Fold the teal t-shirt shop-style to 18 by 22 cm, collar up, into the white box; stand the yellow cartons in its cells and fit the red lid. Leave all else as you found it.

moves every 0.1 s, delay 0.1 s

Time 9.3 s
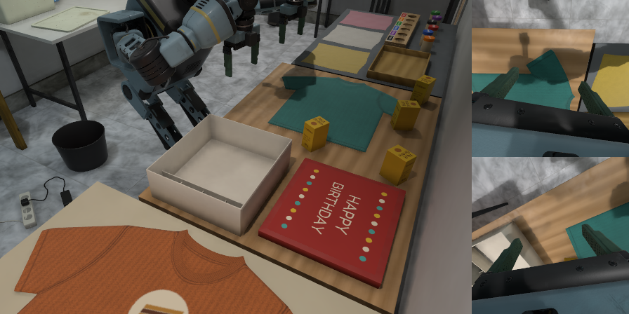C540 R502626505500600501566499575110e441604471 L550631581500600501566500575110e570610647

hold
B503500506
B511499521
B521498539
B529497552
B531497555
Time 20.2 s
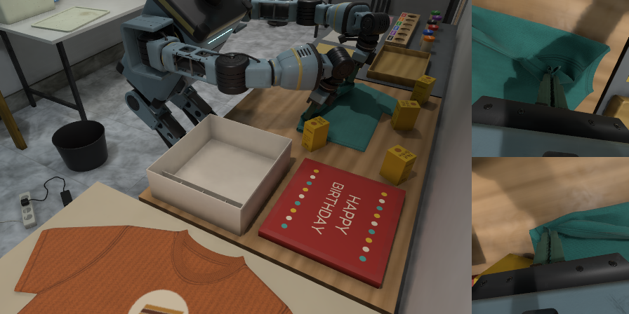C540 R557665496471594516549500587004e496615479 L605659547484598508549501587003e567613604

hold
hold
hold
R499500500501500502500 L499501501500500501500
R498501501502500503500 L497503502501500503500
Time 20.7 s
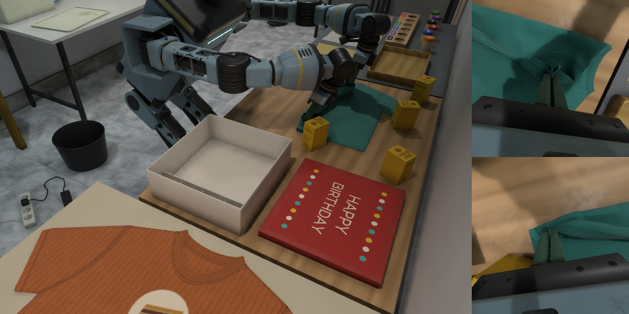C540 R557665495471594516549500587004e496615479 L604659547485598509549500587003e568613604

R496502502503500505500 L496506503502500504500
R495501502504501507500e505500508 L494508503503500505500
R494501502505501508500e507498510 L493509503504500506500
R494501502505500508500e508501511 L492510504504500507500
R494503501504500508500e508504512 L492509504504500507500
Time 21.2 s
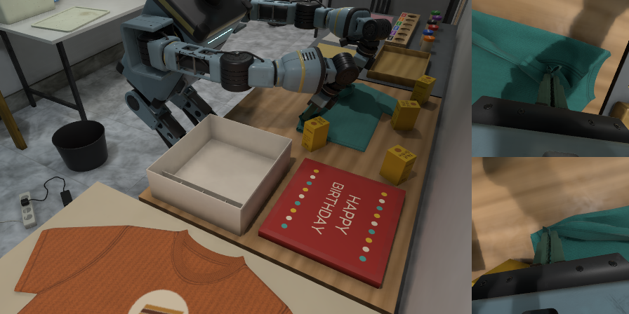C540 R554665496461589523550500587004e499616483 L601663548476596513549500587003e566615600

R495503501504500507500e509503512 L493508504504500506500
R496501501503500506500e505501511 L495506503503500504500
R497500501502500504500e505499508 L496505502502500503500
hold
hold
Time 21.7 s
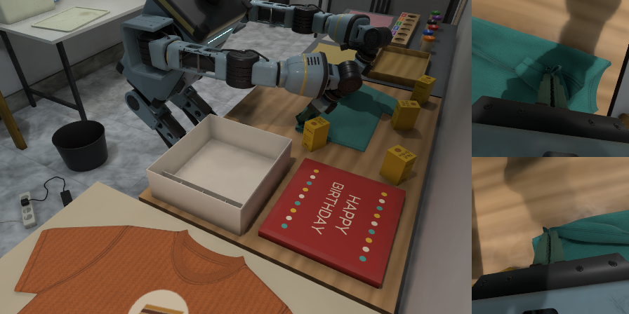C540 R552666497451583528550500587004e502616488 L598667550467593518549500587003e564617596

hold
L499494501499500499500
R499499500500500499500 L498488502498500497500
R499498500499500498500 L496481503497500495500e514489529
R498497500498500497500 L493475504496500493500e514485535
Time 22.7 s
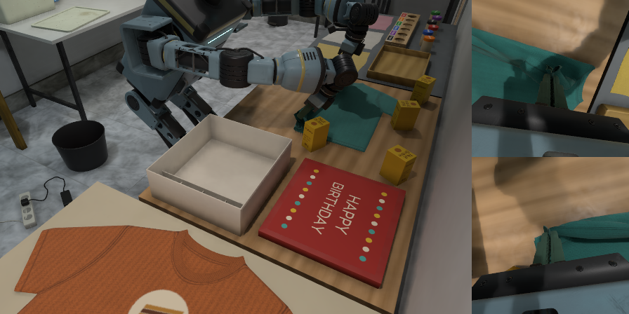C540 R550664497459588523549500587004e495611477 L592649554488599507549500587003e573606624

R491495504496500492500 L477487513494500490500
R492498503496500493500 L480493512496500494500
R493500502496500494500 L484499510498500497500
R494501502497500495500 L487503508499500499500
R495501502498500495500 L489504506500500499500
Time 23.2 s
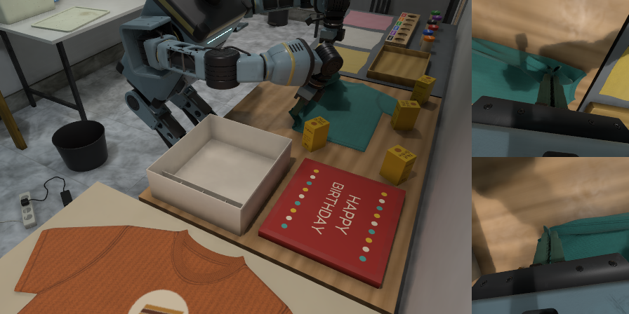C540 R546662499472595516549500587004e486608469 L581645560502600499549500587003e574606637

R496500502 L491504505500500499500e500499507
R497500501499500498500 L495504503500500500500e500499504
R500501500500500500500e500497501 L500504500501500503500e501501499
R501501499502500503500 L505505497503500505500
R503501498503500506500 L510505494505500508500
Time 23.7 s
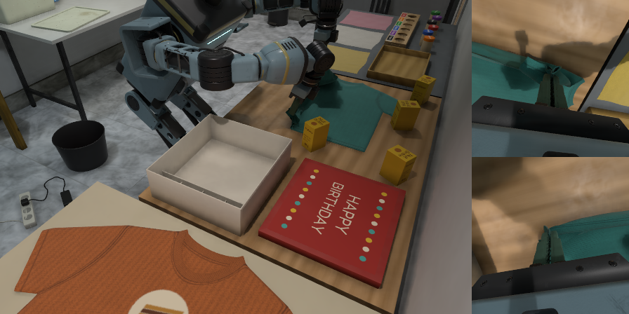C540 R545662499475596515549500587004e485607468 L578647562500600499549500587003e574606637

R503502498504500508500 L513506492507500511500
R504500498505500508500 L515506491507500513500
R505501498505500508500 L515508491507500513500e496499469
R505502497504500508500 L516511490507500513500e494495463
R505503497504500508500 L518513489507500513500e490497458
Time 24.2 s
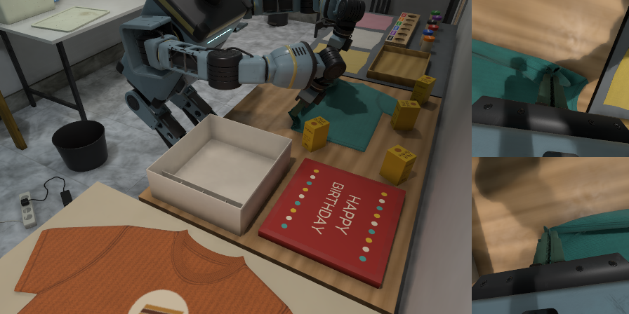C540 R547663498462590522549500587004e492610475 L586651557478597512549500587003e572606621

R505504498504500507500 L517515490507500511500e488506455
R506503498503500506500 L515514491505500509500e485509457
R504503499503500505500 L512516494504500507500
R503503499502500503500 L510515495503500505500
R502503499501500502500 L506512497502500503500
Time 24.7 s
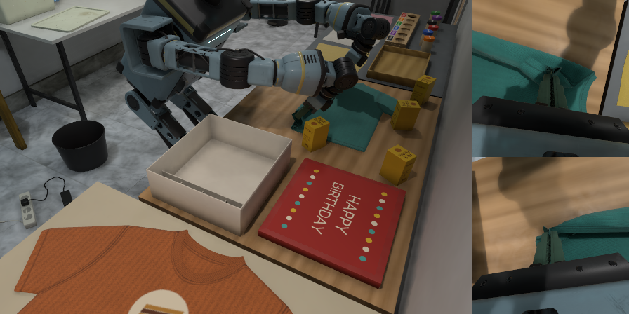C540 R549665497452583528550500587004e499615483 L593659553460589522549501587003e564612598

R502502499501500502500 L504507498
R502501500
R501501500
hold
hold
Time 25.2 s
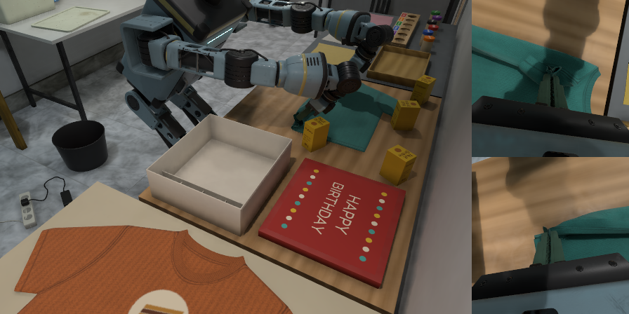C540 R550665497450582529550500587004e501616486 L595661552458588523549501587003e561613593

hold
Re502494502
Le497495495
R502499499499499499500 L502503499499500498500
R504501498499499498500 L504505497498500495500
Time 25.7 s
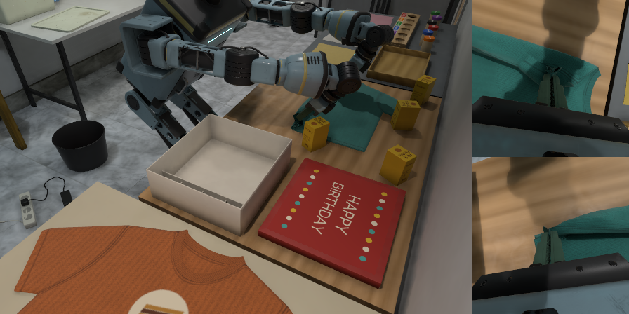C540 R550665497450582529549500587004e501614487 L595661552459588523549500587003e561612593

R506501497498500497500 L505506497497500494500
R506500496497500496505 L505506496496500493514
R505500497498500496500 L505504496496500494506
R504500498498500496510 L505502497497500495506
R504501498498500496500 L505501497497500496500
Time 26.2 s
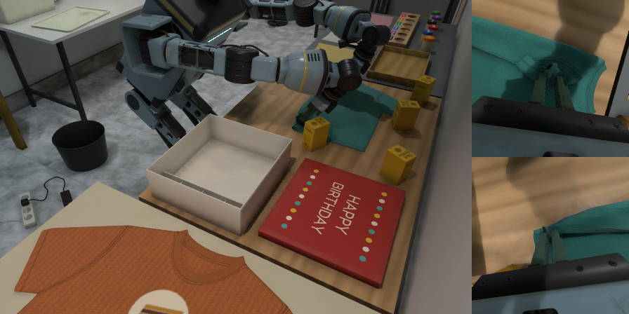C540 R553666495455586525549500587015e501613486 L597664551469593518550500587008e565608600

R505500497497500496507 L505500497497499496511
R507498497497500494500 L507499496497499495500
R508496497496500493506 L508497495497500494506
R509494496495500491500 L509495494497500494500
R510493496494500490503 L510493493496500493503
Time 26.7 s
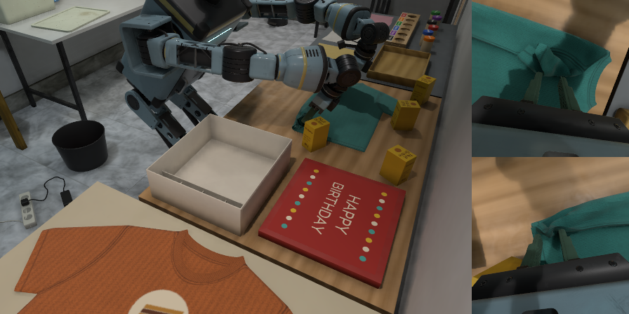C540 R557665494464591520549500587031e498609483 L601664548478597513549500587031e566606603

R509491497494500490500 L508492494496500493500
R507489498494500490500 L506490496496500493500
R504484499494500489500 L503486497496500492500
R501480499494500488500 L501481498495500492500
R498475500494500488500 L499475498495500492500
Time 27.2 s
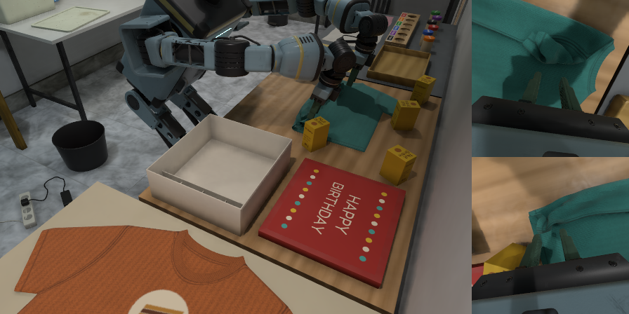C540 R560658492483598509549500587034e492601476 L604658546491599506549499587034e568599609

R496472501493500488500 L498472498495500492503e500478518
R496471501493500489500e480476489 L498472498496500492500e497477514
R496473501494500490500e482479492 L498474499496500493500
R497479501496500492500e488484495 L499479500497500495500
R498487501498500495500 L500486500498500497500
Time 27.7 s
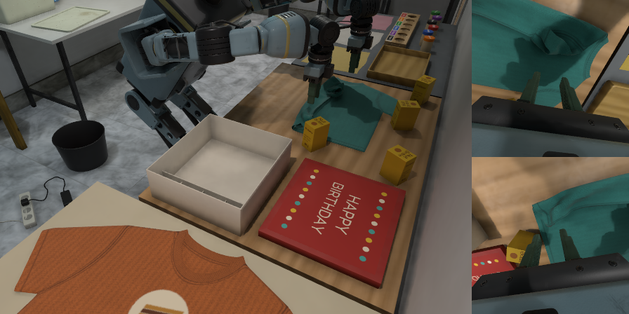C540 R558644493504600497549501587034e482590470 L603644545506600497549500587037e567589617

R499493500 L500494499
hold
L500500500
hold
R500500500500500500503
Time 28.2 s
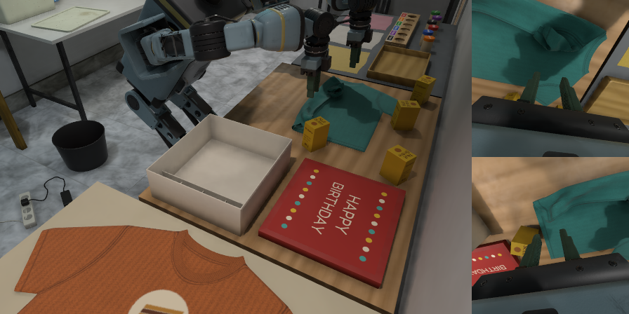C540 R558641493507600496549500587034e481589470 L604641545508600496549500587037e567588617

R500501500 L499500500500501500500
L498501501500503500497
R500502501500499500500 L497502501500505500500
R500503502500498501504 L496503502501507499497
R501504502500498501500 L494504502501510499500
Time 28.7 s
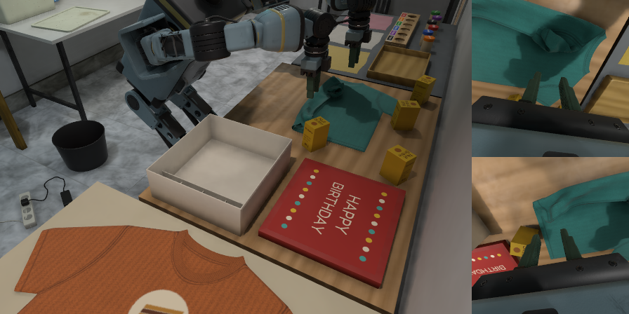C540 R558642493507600496547500588041e481589470 L602642545508600496555499583031e567588619

R501504502500497501503 L493504503501512499496
R500505502500497500500 L492505504501513499500
R500505503500497500504 L491505504501515499497
R500506503500496501500 L490506504501517499500
R501506504500495501504 L490507504501517499496e501498508
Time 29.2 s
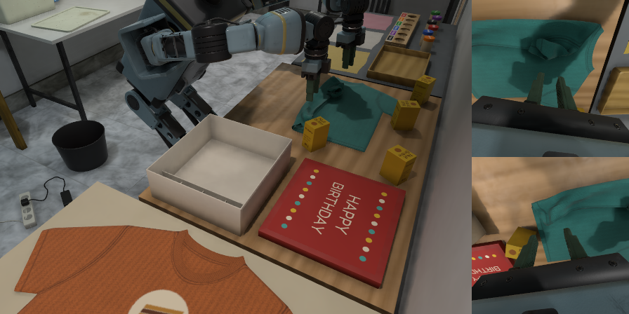C540 R558644495506600496542501591048e482590470 L598644547509600496575496566024e568589623

R501507504500496501500 L489507504502518499500
R501507504500496501504 L489507505502518499496
R501508504500495501500 L490507505501518499500
R501508504500495501505 L490508504501518499497
R501508504500495501500 L490508504501518499500
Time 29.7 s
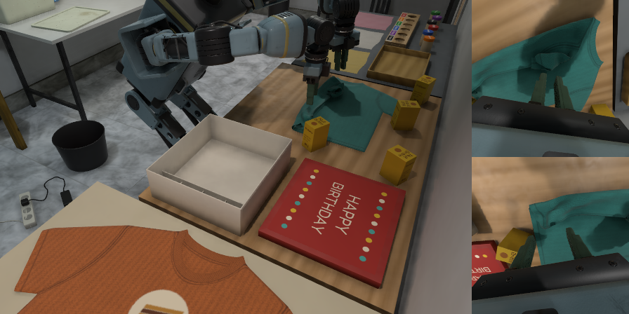C540 R559649497504600497534502594061e484593471 L592648549509599495593493536013e569589628

R501508504501496501504 L490508504502517499500
R501508504501496501500 L490508504502516499500
R501508503500496501505 L491508503501515499496e501501505
R502509503500495501500 L492509503501515500500e501502506
R502509504501495501506 L492509503501516500500e501502505
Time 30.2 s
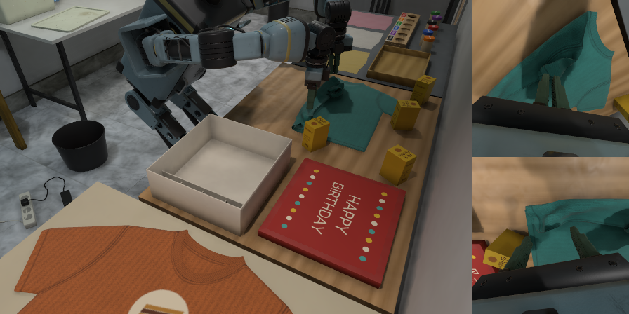C540 R559653499503600498526501597070e486595472 L587653551509599495599491506007e570591631

R502511504501495501500 L491511503502518499500
R502511504500494501505 L491511503502518499500
R502512504500494501500 L492512503501517499500
R502512504501495501500 L493512503501516499503
R501513503501496501500 L495513502501512499503
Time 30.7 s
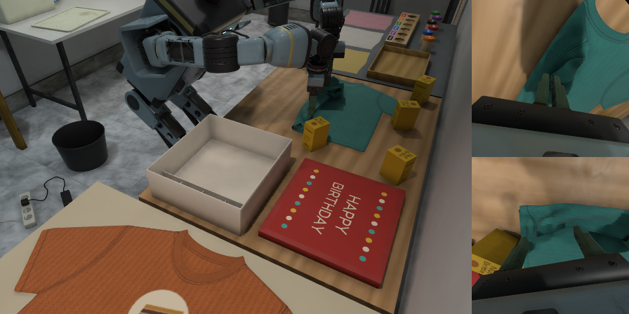C540 R560659501501600499516501599081e488599473 L582659553509599495596490474011e571594633

R500513502 L496513501501507500497
R500513501500499500500 L498513500501504500500
R500514500 L500514500
R500514500 L500514500
R500514500 L500514500e501504500
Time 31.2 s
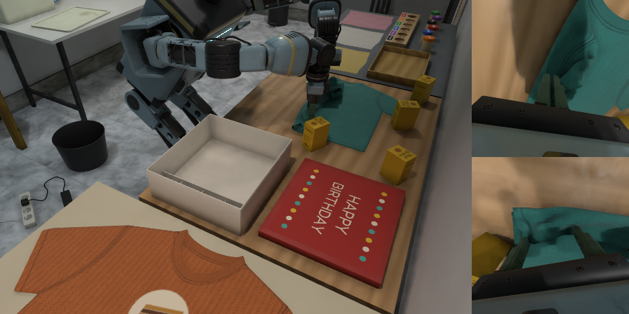C540 R560667502500600500513500599081e489603473 L581666553509599495594490467005e572598632

R500511500 L500512500e500501498
R500508500 L500508500e500501498
hold
hold
L500500500
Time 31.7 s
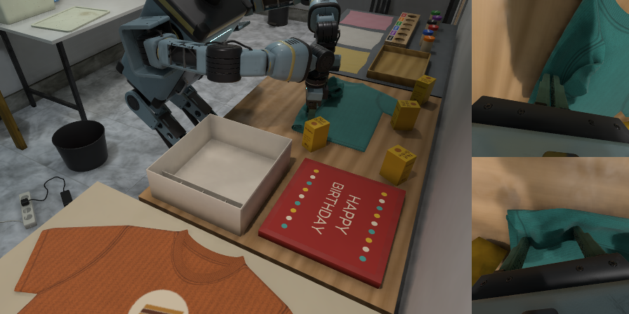C540 R560670502500600500513500599081e489605472 L581670553509599495594490467005e573598632

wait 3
R500501500 L500501500
hold
R500502500 L500501500
R500502500 L500501500
R500502500 L500502500
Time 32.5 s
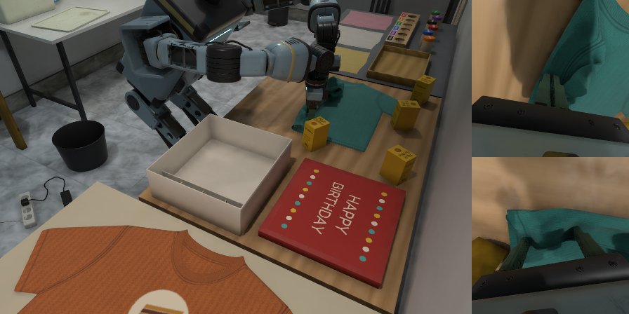C540 R560671502500600500513500599081e489605472 L581670553509599495594490467005e573599632

hold
hold
hold
R500501500
R500502500 L500502500
R500503500
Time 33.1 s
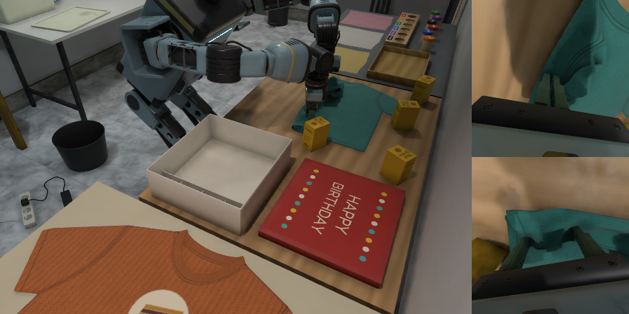C540 R560671502500600500513500599081e489605472 L581671553509599495594490467005e573599631

R500503500
L500500500500500500497
L500501500
R500502499500500501504 L501501499500500500511
L504501498
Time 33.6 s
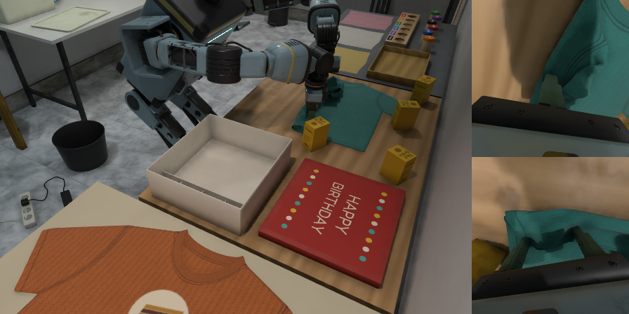C540 R560672502500600500513500599085e489606472 L582671553509599495594490467008e573599631

R500501498500500500503 L506500498500500500520
R500501498 L506500498
R500501498500500500503 L506500498500499500512
R500502498 L507501498
R499501498500500500503 L507501497500500500511
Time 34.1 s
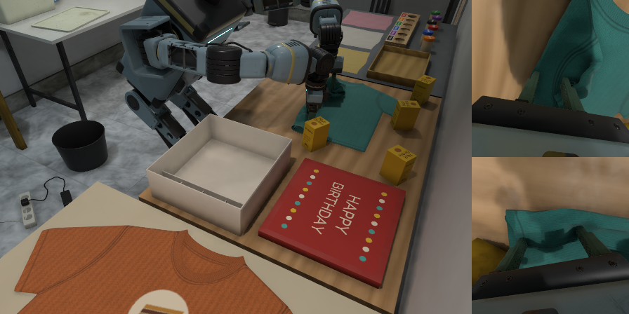C540 R560672501500600500513500599091e489606472 L585671552509599495594490468040e573600630

R499501497 L506500497
R500501497499500500503 L506500498500500500512
L507501498
R500501498500500500504 L507501497500500500512
L507500497
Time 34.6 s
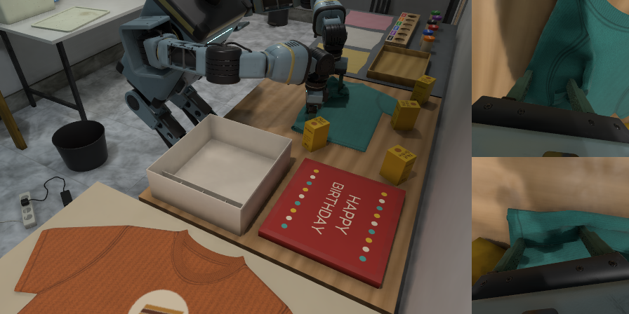C540 R560672500500600500513500599101e489606472 L588671551509599495594490467075e573601629

R500502498500500500503 L506500498500500500511
R500501498 L506500498
R499501498500500500503 L506501498499500500512
R499501497 L507501497
R500501498500500501503 L507501498500500499512
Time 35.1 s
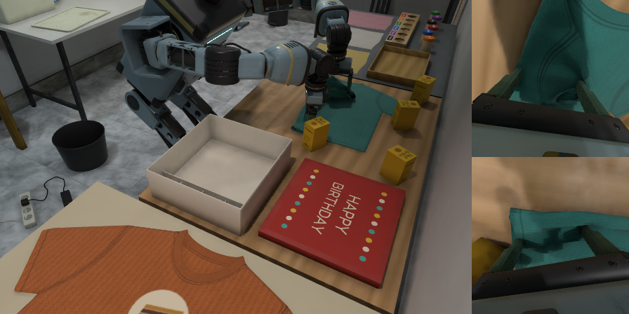C540 R560672499501600500513500599107e488606471 L592671550508599494594490467098e573602627

R500501498 L507501498
L505501498
L503501499
R500502499
hold
hold
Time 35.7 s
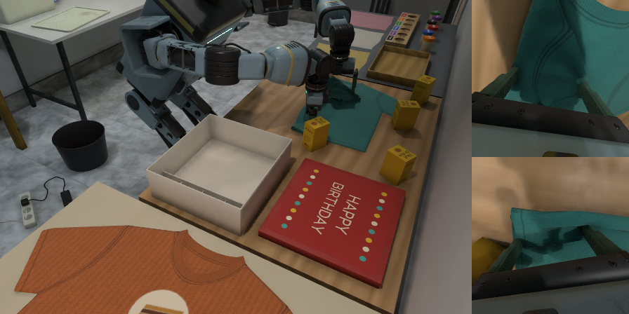C540 R560672498500600500513500599110e488606471 L594671549509599495594490467110e573603626

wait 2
R500501499499500500500
hold
R500500499 L501500499
R500496500500502500500 L501496499500501500500
R501491500500503500500 L501490499
R501485500499504499500 L501485500501500501500
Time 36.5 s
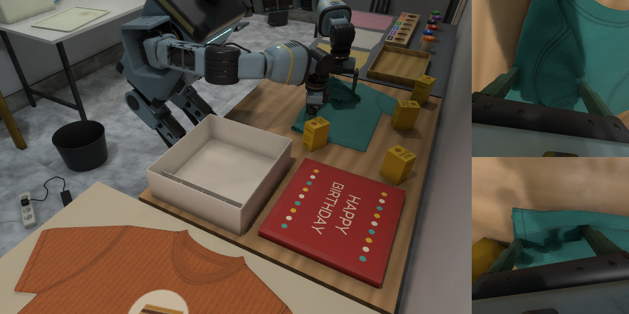C540 R560670498500600500516500599110e488605471 L594669549509599495594490467110e573602626

R500481500499505499497 L501482500501500501500
R500481500500507500500 L501482499500501501500
R500484499500509500494 L503483499500502500491
R500484499500511500500 L505484498501502500500
R500483498500513500489 L506483497501502501482e496490494
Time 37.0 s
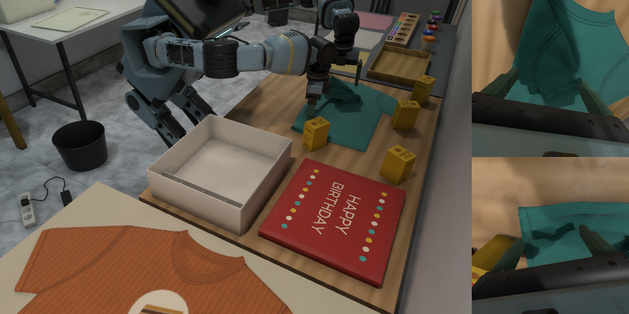C540 R560661498501600499530501595101e487600471 L595660548507600496593492465101e572599625

R500482498500515500500 L508483497500503501500e497491493
R500482498500517500489 L509482497500503500489
R500482498500518500500 L509483496501503500500
R499483497500518500487 L510484496501504500488
R500482497500519500500 L511483496500504500500
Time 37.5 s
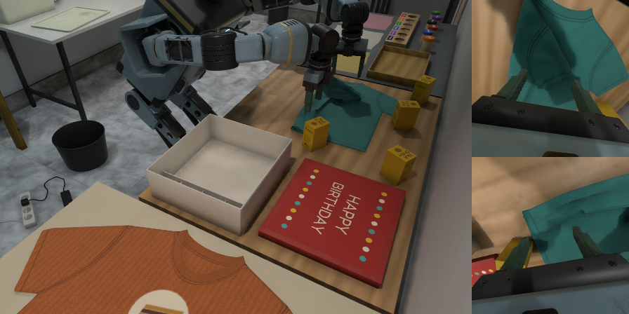C540 R560651497500600499558501581065e486595472 L600651546506600497591493459069e570595621

R500483497500519500488 L511484496500503500489
R500484497500518500500 L510485496500503500500
R499486497500517500490 L510486496501504500491
R499487497500516500500e498490503 L510487496501503500500
R500488498500514500493e498491503 L508489496500503500494
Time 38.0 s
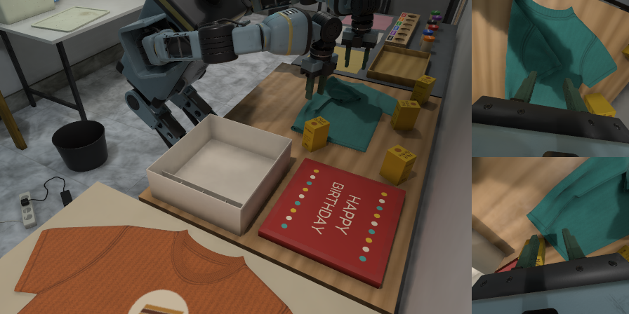C540 R560643495500600499582501557043e485590474 L606643544505600497588494453049e568594614

R500490498500512500500e499494502 L507491498500502500500
R500492498500510500500e499494502 L506492498500502500497
R499495498500507500500 L504495498
R500497499500504500500 L502497499500501500500
hold
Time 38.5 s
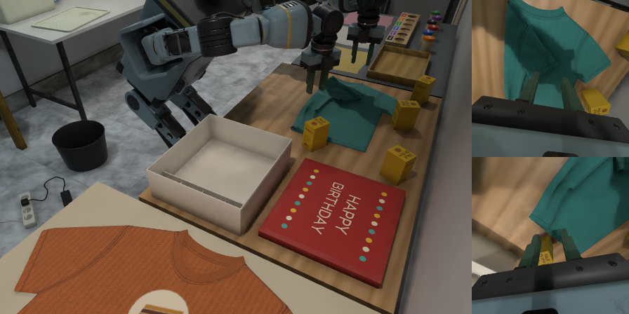C540 R560639494500600499590501543036e485588475 L608639543504600497587495451040e566593611

R500500501500500500497 L501500500
hold
hold
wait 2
B501500500
B509500500
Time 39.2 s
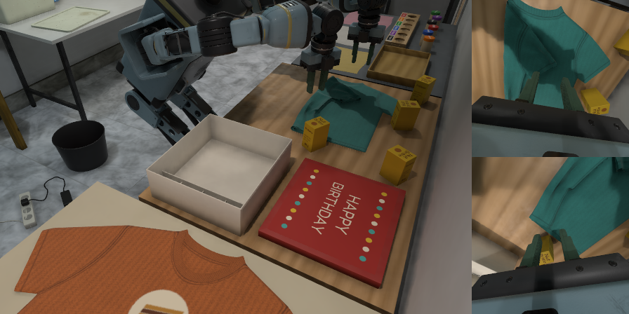C540 R560639494500600499590500543033e485588474 L609639543505600497587495450040e566593611

B523500500
B538500501
B550500501
B556500501
B557500501
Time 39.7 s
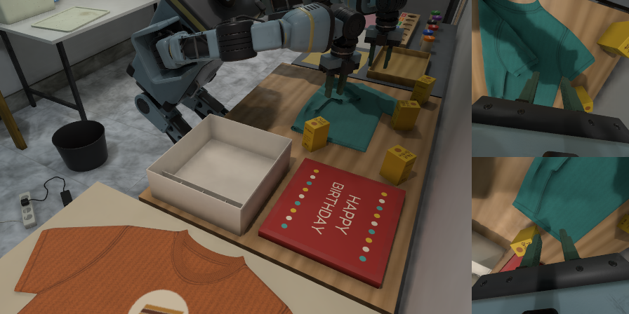C540 R578639484500600499590500543033e504588464 L627639533505600497587495451040e585593601

B553500501
R499499500 B544500501
B531500500
B516500500
hold
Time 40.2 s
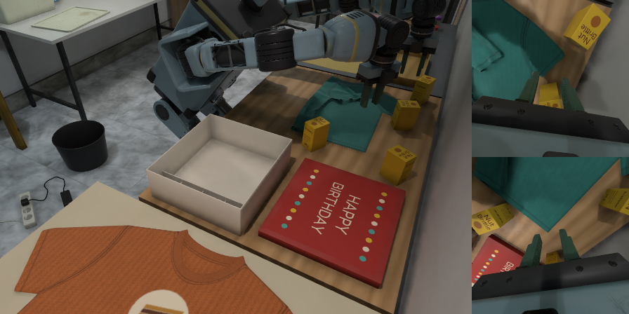C540 R597639474499600499590501543033e522588454 L646640523504600497587495451040e603593590

hold
hold
hold
hold
hold
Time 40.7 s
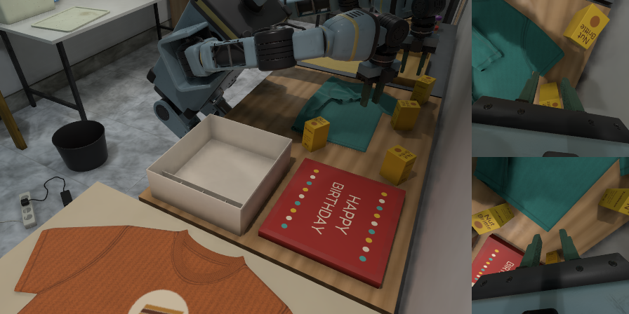C540 R596639474500600499590501543033e522588454 L645639524505600497587495451040e602593591

hold
R500501500500502500500 L501501500
R500503499500504500500
R500505499500508500500 L502503500501500501500
R499506499500512500500 L504503500501500501497
R499508498500514500500 L505505500501500501500
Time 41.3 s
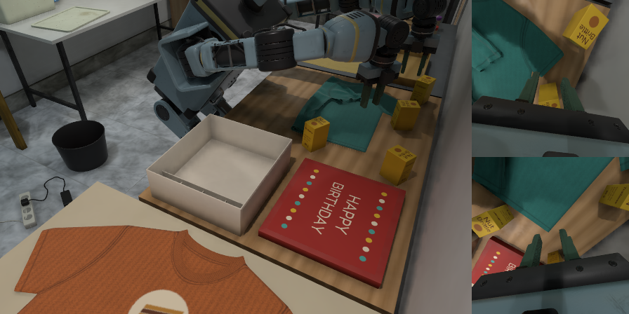C540 R596640474500600499594500535033e522588454 L646640524504600498587496451040e602594589

R500510498500516500500 L505506500
R500511498500518500500 L505507500501500502500
R499511498501519500500 L505507500
R499512498501519500500 L504508500
R499513498500518500500 L504509500500500501497
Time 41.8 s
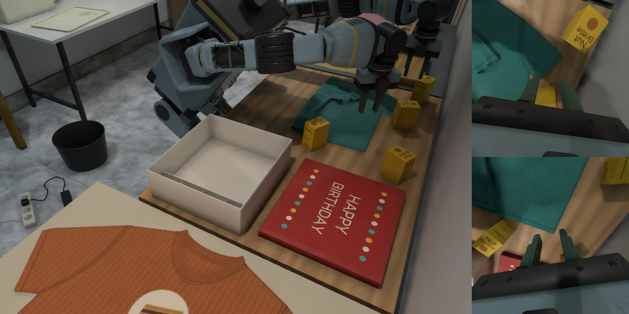C540 R596646473500600500600500503033e521590452 L648643524501600499587499451037e602597585

R500512499500516500500 L504510501501500501500
R500512498500515499500 L503510500
R500514498500514499500e500501499 L501512500
R500516499500513500500 L500516500
R500517500500513500500 L501522501
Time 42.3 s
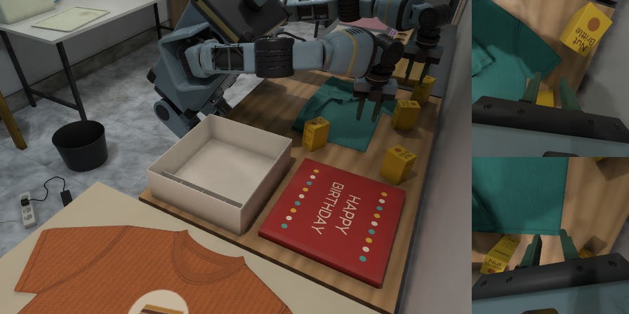C540 R596653472500600500597500474033e521592452 L650649524500600500587500451034e602601585

R500519499500513500500 L501525501
R500519499500512500500 L500525500
R500517499500511500500 L500523500e503509502
R500513499500508500500 L500518500e501505502
R500509500500505500500 L500512500
